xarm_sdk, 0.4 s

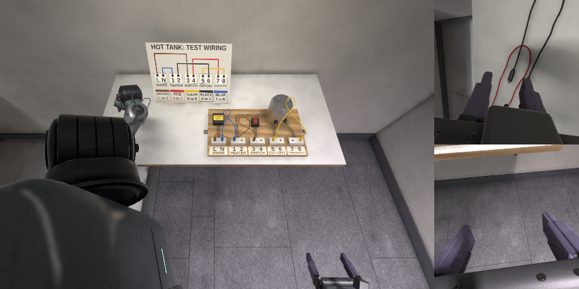R 494 -102 991, 33 68 -65, 94 -32 14, 94. L -45 713 976, -38 41 -83, 74 -41 -54, 40. Base. Head 71 63. Camera 181 60 1699, 15 43 -89, 95 -33 0
right.set_servo_cartesian([493.9, -101.6, 991.1, 168.0, -48.2, 80.2])
right.set_gripper_position(850)
left.set_servo_cartesian([-44.6, 713.3, 975.7, -147.1, -8.2, 55.4])
left.set_gripper_position(364)
base.move(0.0, 0.0, 0.0)
head.move(70.9, 63.0)

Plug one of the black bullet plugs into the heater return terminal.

right.set_servo_cartesian([493.7, -101.0, 990.7, 168.0, -48.2, 80.2])
left.set_servo_cartesian([-93.4, 711.9, 935.6, -163.7, 9.0, 56.0])
head.move(70.8, 63.0)
